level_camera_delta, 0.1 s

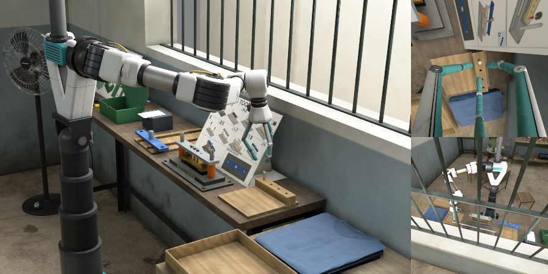R 221 781 1962, 12 99 3, 98 -11 -14, 40, tips 0 -26 199, 23 13 199, -23 13 199. Base. Camera 916, 0 34 94, 100 -1 0

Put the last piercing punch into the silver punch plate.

R508525502497501513501t500500500i500500500m501500499 B500500500
